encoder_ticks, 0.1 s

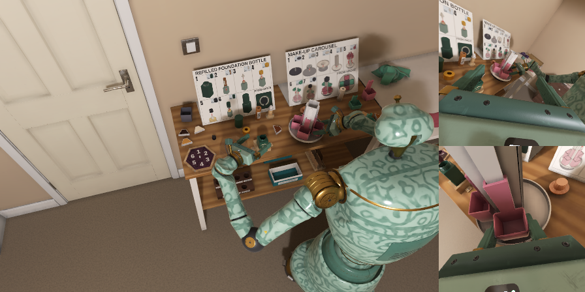R joints 46 25 -48 106 59 -69 -157, 561 -17 59, 49 59 -65, 77 -64 0, 55. L joints -8 50 40 113 -70 81 -66, 425 361 263, 51 -86 -7, -80 -51 31, 110. Torso joints 236. Base. Camera -335 668 1338, 58 -11 -80, -25 -97 -5
2576,2327,1504,3253,2719,1258,259,55,1961,2616,2501,3339,1249,2968,1297,110,236,0,0,2048

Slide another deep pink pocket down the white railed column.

2577,2326,1503,3252,2720,1254,262,78,1961,2616,2501,3339,1249,2967,1298,110,236,0,0,2048
